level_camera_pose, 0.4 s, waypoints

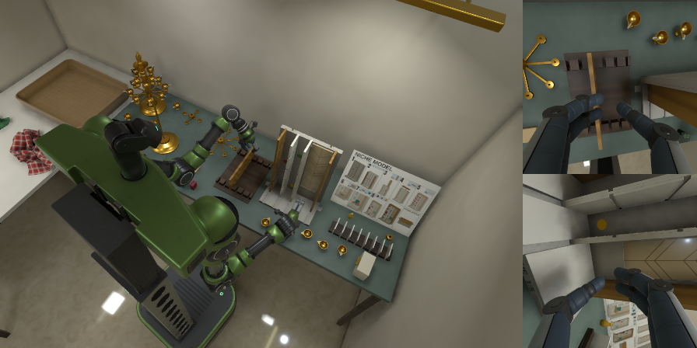R 274 1381 759, 45 28 85, 13 -96 25, 13, tips 0 -16 146, 12 14 147, -12 14 147. L 27 1277 1009, 18 98 6, 78 -10 -62, 18, tips 0 18 146, 12 -17 146, -12 -16 146. Base. Camera 2276, 5 83 56, 100 -6 0
R568845440545528585513404525013t500500500i500500500m500500500 L507819502518598506578490438018t500500500i500500500m500500500 B500500500

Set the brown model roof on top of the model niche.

L501843505495600503588505453017
